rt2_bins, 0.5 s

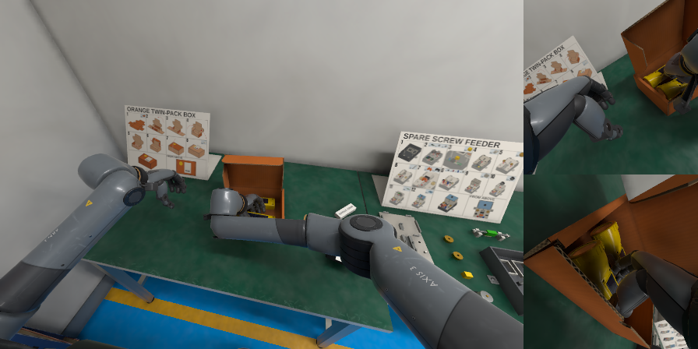R 543 105 830, -7 -45 -89, 99 6 -11, 46, tips 17 15 124, 26 77 125, 6 77 125, -15 75 121. L 485 345 973, 1 -14 -99, -100 1 -1, 44, tips 17 -16 124, 26 -77 125, 6 -77 125, -15 -77 121. Base. Head 9 43. Camera 132 13 1443, 72 12 -68, 16 -99 0

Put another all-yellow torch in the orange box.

0 127 128 144 128 128 128 122 128 128 128 128 127 128 128 129 128 128 128 128 128 128 128 128 128 128 138 128 128 128 128 128 128 128 128 128 128 128 128 128 128 128 128 128
